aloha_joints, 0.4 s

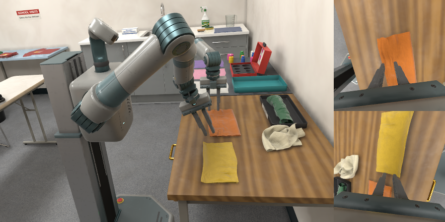R joints 132 9 -125 130 -95 53 26, 495 -26 896, 37 0 -93, -93 0 -37, 25. L joints 109 47 -105 119 100 -83 -20, 520 233 888, 0 0 -100, 100 0 0, 34. Torso joints 574. Base. Camera 511 -1089 1497, -16 89 -42, 99 14 -9
[1.902, 0.828, -1.832, 2.084, 1.753, -1.452, -0.351, 0.26, 2.301, 0.161, -2.190, 2.269, -1.653, 0.929, 0.454, 0.19, 0.574, 0.000, 0.000, 0.000]

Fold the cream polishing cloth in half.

[1.901, 0.838, -1.833, 2.086, 1.751, -1.451, -0.359, 0.26, 2.300, 0.152, -2.185, 2.263, -1.648, 0.931, 0.455, 0.19, 0.574, 0.007, -0.088, 0.002]
